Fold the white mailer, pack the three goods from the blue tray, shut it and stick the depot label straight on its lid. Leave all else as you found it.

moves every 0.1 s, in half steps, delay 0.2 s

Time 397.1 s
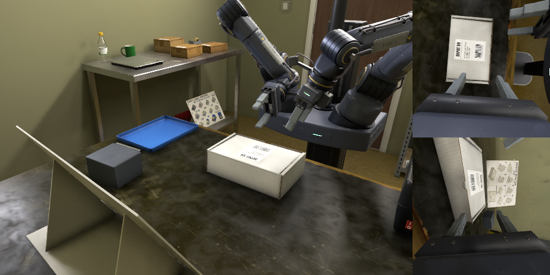C525 R540594496442534426479406473070e523518557 L561584458470593523561500579070e652516470

L499500502
L498500504
hold
hold
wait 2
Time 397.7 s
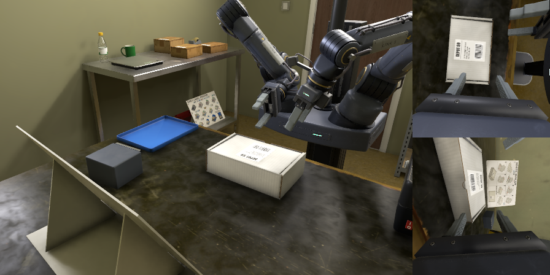C525 R540594496442534426479406473070e523518557 L561585458470593523561500579070e651516470

hold
hold
hold
hold
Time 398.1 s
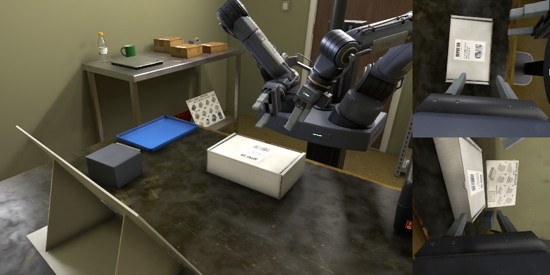C525 R540594496442534426479406473070e523518557 L561585458470593523561500579070e651516470

hold
hold
hold
hold
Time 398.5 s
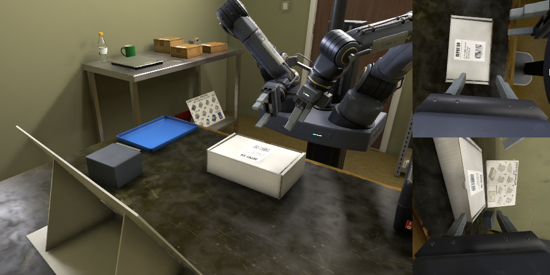C525 R540594496442534426479406473070e523518557 L561585458470593523561500579070e651516470

done
